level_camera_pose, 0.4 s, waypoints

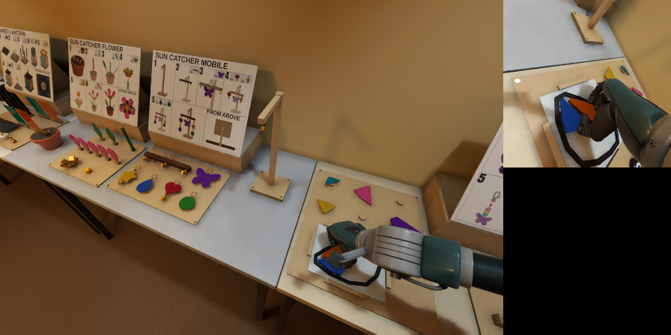R 228 559 242, 6 100 -8, -20 9 98, 14, tips 18 27 107, 17 66 108, 6 44 68, -10 42 60, -21 40 54. Base. Camera 569, 0 70 71, 100 0 0
R557640310506600492480509598014t500500500i500500500m500500500r500500500l500500500 B500500500

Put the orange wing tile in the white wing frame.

R556641310507600493481508598011t500501499i500497499m500500499
